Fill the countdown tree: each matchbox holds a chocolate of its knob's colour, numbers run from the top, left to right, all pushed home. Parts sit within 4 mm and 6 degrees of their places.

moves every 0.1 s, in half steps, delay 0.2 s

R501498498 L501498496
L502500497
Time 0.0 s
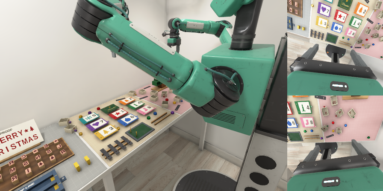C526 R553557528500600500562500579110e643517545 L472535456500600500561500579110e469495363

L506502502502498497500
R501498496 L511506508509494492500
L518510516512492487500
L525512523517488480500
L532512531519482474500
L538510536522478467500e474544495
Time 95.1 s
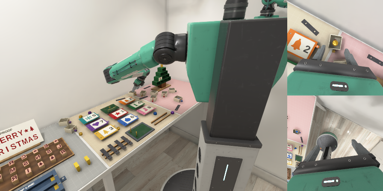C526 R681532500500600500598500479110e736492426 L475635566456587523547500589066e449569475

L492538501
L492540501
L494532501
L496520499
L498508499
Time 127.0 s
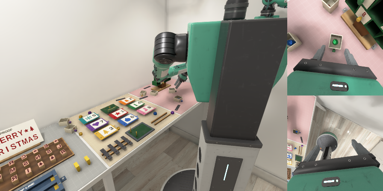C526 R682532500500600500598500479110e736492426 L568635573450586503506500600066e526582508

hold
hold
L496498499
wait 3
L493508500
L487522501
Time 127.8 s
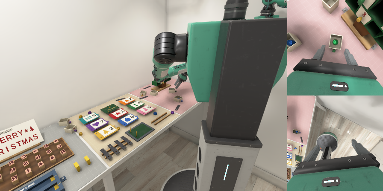C526 R682532500500600500598500479110e736492426 L568635573450587503506500600066e526582508

L486534499
L486540499
L488532499
L494520498
L497508498
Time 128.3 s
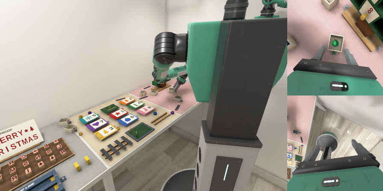C526 R682532500500600500598500479110e736492426 L565643573450586503506500600066e526585506

hold
L498498499500500500478
hold
hold
hold
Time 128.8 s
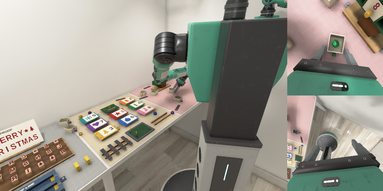C526 R682532500500600500598500479110e736492426 L565645573450586503506500600048e526585506

hold
L497498498500500500497
L497498498500500500497
L497498498500500500497
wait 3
L498480499
L498460499
L494438495
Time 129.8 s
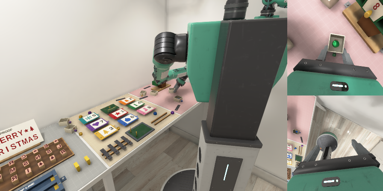C526 R682532500500600500598500479110e736492426 L565644573450586503506500600047e526585506

L486428492500502500500
L477444491500512500500e458486506
L472470487500524500500
L465488484498532499500
L461496482498536499500
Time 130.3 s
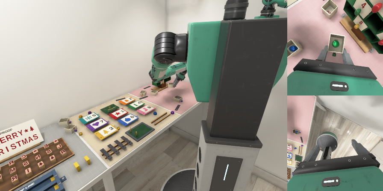C526 R682532500500600500598500479110e736492426 L562630572450586507513500599047e515582507

L460498480500538500500
L459498482500538500500
L458498486500538500500
L457500491500536500500e433484486
L459498502499536502500
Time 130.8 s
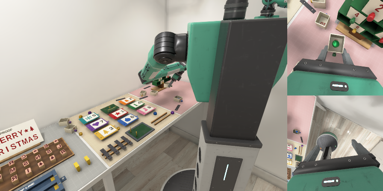C526 R682532500500600500598500479110e736492426 L551629567456587523546500589047e495583502

L463498513499534502500
L474498515498526499500
L483498513500518497500
L492498507
L499498502502502501500
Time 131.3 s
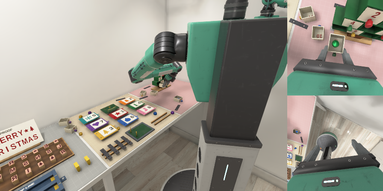C526 R682532500500600500598500479110e736492426 L542629569465587535570500571047e482578499

hold
L500498497500500500500
L498498499
L490500507
L481500516500502500500
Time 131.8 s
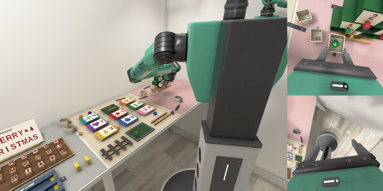C526 R682532500500600500598500479110e736492426 L542629570465587536572500569047e482578499

L477498521
L477498521
L486498512
L493498502
hold
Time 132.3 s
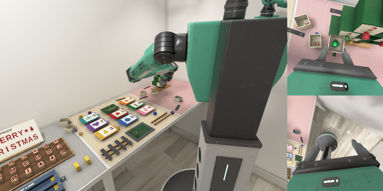C526 R682532500500600500598500479110e736492426 L537629575466587536573500569047e481577499

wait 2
L501498498501500498497
L494498505501500498497
L480498517500500500497
L475498524500500500497
L479498519500500500497
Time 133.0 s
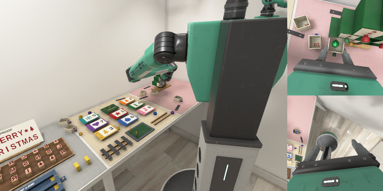C526 R682532500500600500598500479110e736492426 L536629576466587537573499569047e480577499

L486498512500500500508
hold
hold
hold
L512502484505500504500
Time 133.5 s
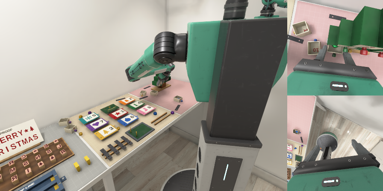C526 R682532500500600500598500479110e736492426 L533629580466587536573500569055e480576499

L535506459512500511500e514512501
L540506455513498512500
L522500477508498506500
hold
hold
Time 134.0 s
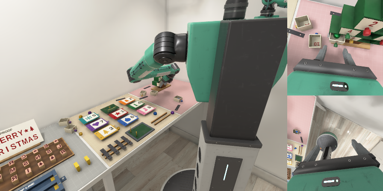C526 R682532500500600500598500479110e736492426 L539631573460582542572499569055e482578499

L498498499500500500469
hold
L500498497
hold
L491498506
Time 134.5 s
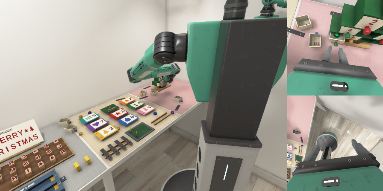C526 R682532500500600500598500479110e736492426 L539630573460581542572499569024e482578499

L480498517
L475498524
L475500524
L477498521
L480498517
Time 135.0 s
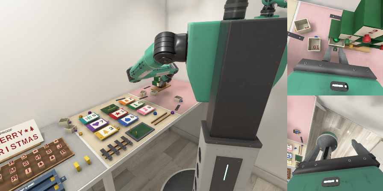C526 R682532500500600500598500479110e736492426 L535631578460581542572499569024e481577499

L487498511
hold
L497498500
hold
hold
L509498487
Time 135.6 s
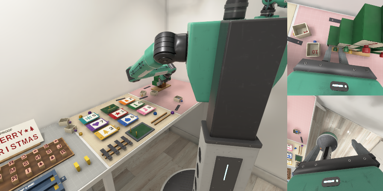C526 R682532500500600500598500479110e736492426 L532631581460581542572499569024e480577499

L520498473
L535500449498498499500e507510498
L541500428498492496520e508514496
L530502413493482492500e502520487
L512504402489472487500e494524478
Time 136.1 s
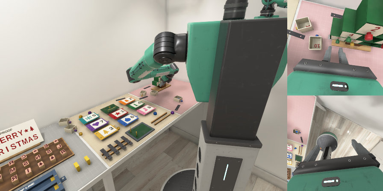C526 R681532500500600500598500479110e736492426 L537631573460582541571499570024e481578498

L503504401488468486500
L500506398487468483500
L502506400490468483500
L502506400490468483500e483528463
L503506401490468483500e480522463
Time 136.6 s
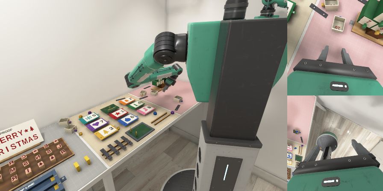C526 R682532500500600500598500479110e736492426 L541632547463590523551499586044e478585492

L503506401492468484500e471506469
L503506401493468482500e469504467
L504504404494466481500e470514456
L505504402497466480500e472522447
L505504402497468480500e471520441
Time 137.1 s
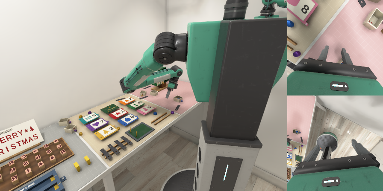C526 R682532500500600500598500479110e736492426 L542634520474596507523499597044e471589481

L507506403497470480500e471516439
L505504405499470482500e473520428
L506504408501470481500e474520424
L506504415502470484500e478522419
L503502435501478488500e492526422
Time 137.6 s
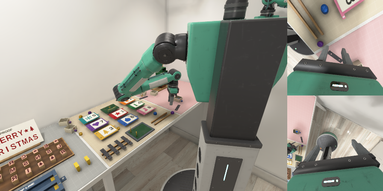C526 R682532500500600500598500479110e736492426 L544636491493600500489500599044e461595460

L501502458502486491500e503526435
L501500478e504518464
hold
L500500500
hold
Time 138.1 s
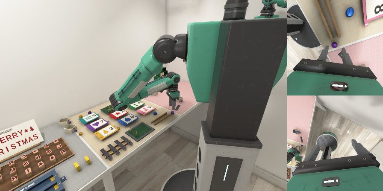C526 R682532500500600500598500479110e736492426 L544636481500600500478500597044e460600446

hold
hold
hold
L500500497
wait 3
L504512498
L505526496500498500500
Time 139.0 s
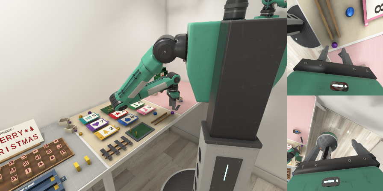C526 R682532500500600500598500479110e736492426 L545636481500600500478500597044e460600446

L502538497
L501540498
L500534497
L500520497
L498508499
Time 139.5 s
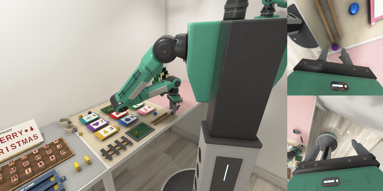C526 R682532500500600500598500479110e736492426 L546645481500600500477500597044e461602443

hold
hold
L498500499500500500479
hold
hold
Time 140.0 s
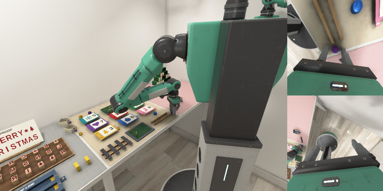C526 R682532500500600500598500479110e736492426 L545647481500600500477500597044e461602443

L501498498
hold
hold
hold
L498482499
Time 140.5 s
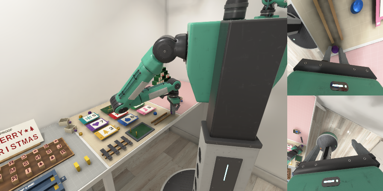C526 R682532500500600500598500479110e736492426 L546647481500600500477500597025e461602443

L497460498
L490436497500502500500e487484521
L475424494500506500500e475472521
L444446489500520500500e439442502
L414476482500532500500e403402483
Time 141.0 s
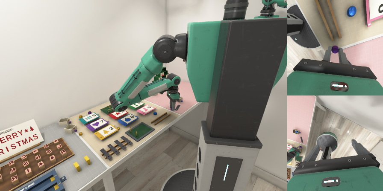C526 R682532500500600500598500479110e736492426 L543634481500600500479500598025e458599446

L397494479498538499500
L393500476498540499500
L397502479500538500500
L401500479500536500500
L405500480499536502500
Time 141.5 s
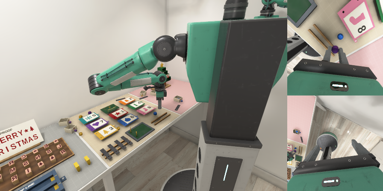C526 R681532500500600500598500479110e736492426 L517632475500600500512500599025e431561441

L410500481499536502500
L407500481500536500500e515312561
L401498479500536500500e529336549
L395498477498538499500
L393500476498538499500
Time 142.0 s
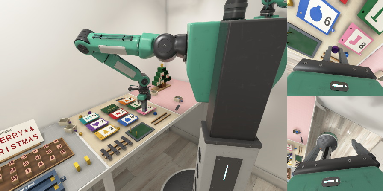C526 R681532500500600500598500479110e736492426 L490633471500600500545500589025e430508455

L397500479500538500500
L397500479500538500500
L396500476500538500500
L396500476500538500500
L397500479499538502500
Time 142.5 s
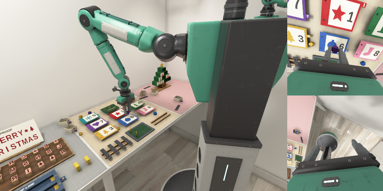C526 R681532500500600500598500479110e736492426 L461633465500600500574500567025e438488459

L397500479499538502500
L397500479500538500500
L396500476500538500500
L396500476499538502500
L395500477499538502500
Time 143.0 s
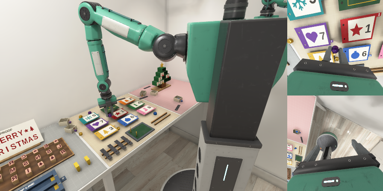C526 R681532500500600500598500479110e736492426 L436634460501600500592499540025e439485458

L397500479500538500500
L398502477500538500500e479522465
L398500477499538502500
L396500476499538502500
L398500477500538500500
